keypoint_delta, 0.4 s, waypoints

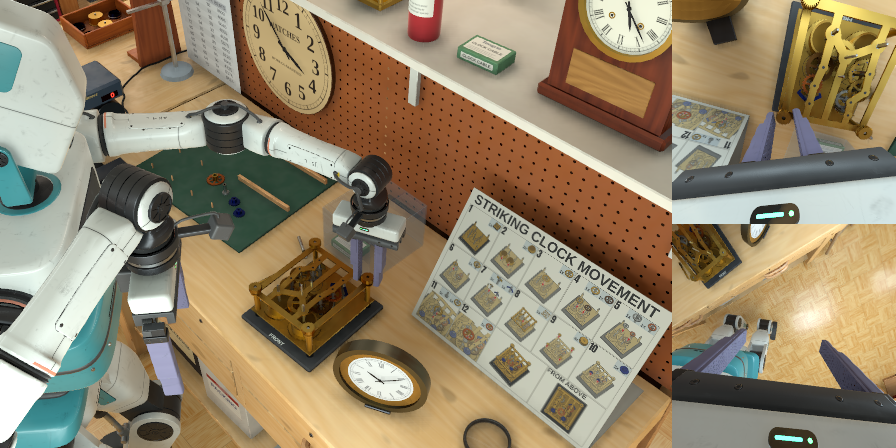R -222 788 582, 0 100 0, 10 0 -100, 128. L 48 1093 964, 0 100 0, -92 0 39, 32. Base. Camera 1199, -1 70 71, 100 1 0

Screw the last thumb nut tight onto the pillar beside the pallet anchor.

R500500500 L500500499515499463486499539 B500500500
